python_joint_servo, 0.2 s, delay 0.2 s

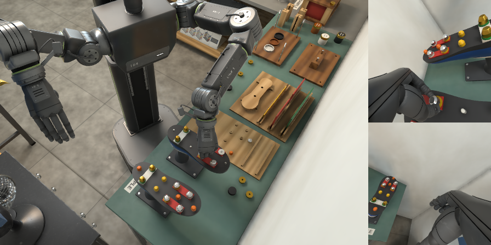R joints 6 122 24 100 -64 75 -158, 434 -368 476, 0 0 -100, 100 0 0, 81, tips 13 -10 103, 18 89 104, 3 90 105, -11 90 102, -24 88 86. L joints 111 15 -115 89 81 -48 55, 574 -35 202, -2 2 -100, -89 45 2, 5, tips 13 -27 104, 13 -52 106, 6 -37 54, -8 -36 48, -18 -35 44. Torso joints 662. Base. Camera 891 -315 1015, -47 30 -83, 52 85 2
right.servo_j([0.102, 2.134, 0.425, 1.749, -1.122, 1.317, -2.753])
right.gripper.move(0.081)
right.move_thumb(0.013, -0.010, 0.103)
right.move_index(0.018, 0.089, 0.104)
right.move_middle(0.003, 0.090, 0.105)
right.move_ring(-0.011, 0.090, 0.102)
right.move_little(-0.024, 0.088, 0.086)
left.servo_j([1.942, 0.263, -2.005, 1.562, 1.418, -0.833, 0.963])
left.gripper.move(0.005)
left.move_thumb(0.013, -0.027, 0.104)
left.move_index(0.013, -0.052, 0.106)
left.move_middle(0.006, -0.037, 0.054)
left.move_ring(-0.008, -0.036, 0.048)
left.move_little(-0.018, -0.035, 0.044)
torso.move(0.662)
base.move(0.000, 0.000, 0.000)

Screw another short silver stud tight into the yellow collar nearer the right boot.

right.servo_j([0.104, 2.133, 0.425, 1.747, -1.122, 1.319, -2.755])
left.servo_j([1.637, 0.284, -1.620, 1.179, 2.032, -1.048, -0.699])
left.gripper.move(0.000)
left.move_thumb(0.013, -0.042, 0.099)
left.move_index(0.015, -0.036, 0.100)
left.move_middle(0.006, -0.038, 0.052)
left.move_ring(-0.008, -0.036, 0.047)
left.move_little(-0.018, -0.035, 0.043)
